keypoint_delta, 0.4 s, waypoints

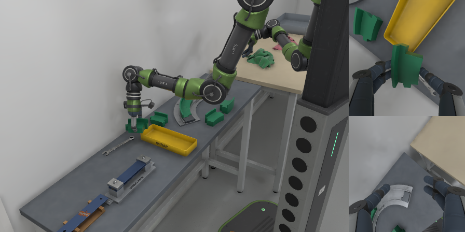R 346 677 1806, -48 80 36, 87 40 29, 70, tips 0 -44 146, 12 43 146, -12 43 146. L -189 784 1233, -2 96 27, -6 27 -96, 48, tips 0 33 145, 12 -33 147, -12 -33 146. Base. Camera 880, -1 52 86, 100 3 0

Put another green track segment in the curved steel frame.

R500500500497499499505502502t500500500i500500500m500500500 L610504625484492537449488501t500476493i500521495m500520496 B500500500
